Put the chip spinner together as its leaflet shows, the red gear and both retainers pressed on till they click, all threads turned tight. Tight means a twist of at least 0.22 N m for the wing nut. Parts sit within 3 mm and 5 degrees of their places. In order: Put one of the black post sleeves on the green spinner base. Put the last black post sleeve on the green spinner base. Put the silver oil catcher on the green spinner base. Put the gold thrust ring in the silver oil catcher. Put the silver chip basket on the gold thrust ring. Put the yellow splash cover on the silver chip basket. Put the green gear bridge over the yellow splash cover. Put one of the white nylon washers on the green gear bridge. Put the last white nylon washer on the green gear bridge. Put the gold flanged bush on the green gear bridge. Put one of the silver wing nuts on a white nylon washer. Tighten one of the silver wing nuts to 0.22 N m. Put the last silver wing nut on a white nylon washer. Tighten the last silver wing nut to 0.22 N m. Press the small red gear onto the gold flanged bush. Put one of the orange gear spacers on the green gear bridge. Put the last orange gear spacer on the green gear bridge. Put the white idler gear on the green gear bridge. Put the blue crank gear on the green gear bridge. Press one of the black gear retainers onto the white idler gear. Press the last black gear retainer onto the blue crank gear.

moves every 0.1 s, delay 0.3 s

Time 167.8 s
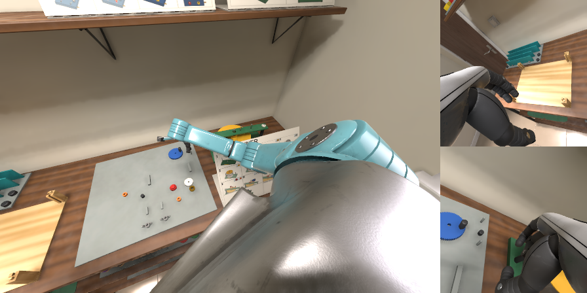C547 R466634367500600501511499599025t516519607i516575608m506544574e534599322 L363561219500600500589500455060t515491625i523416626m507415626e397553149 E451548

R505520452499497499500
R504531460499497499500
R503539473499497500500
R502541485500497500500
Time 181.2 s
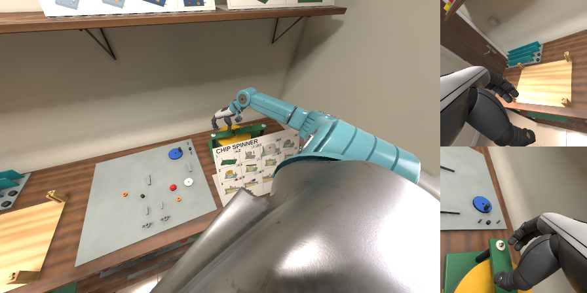C547 R500625390501600500412501547044t515518624i524577625m507577625e576575333 L363561219500600500589500455060t515491625i523416626m507415626e397553149 E451548

R458503462500506500500t500501500i500498500m500499500
R459503461500506500500t500505499i500497499m500497499
R460503460500506500500t500502500i500498500m500498500
R462503458500506500500t500503500i500498500
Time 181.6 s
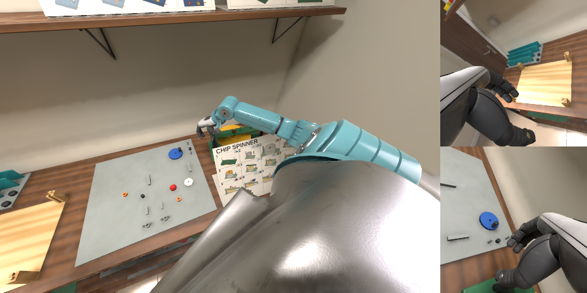C547 R482626375500600500416500554039t515520624i524573625m506573625e567584332 L363561219500600500589500455060t515491625i523416626m507415626e397553149 E451548

R463503457500505500500t500499500i500501500m500500501
R465503455500505500500i501500500
R466503454500506501500t500499500i501500500
R468503453500506501500i500499500
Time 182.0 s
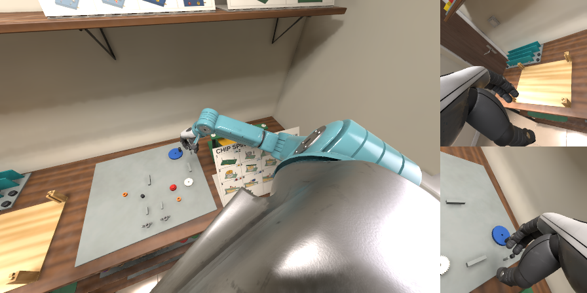C547 R466627357501600500421500562033t516523624i524571625m506571625e553594327 L363561219500600500589500455060t515491625i523416626m507415626e397553149 E451548

R470503452500506500500
R471503451500505500500
R472503451500505500500
R472503451500506500500
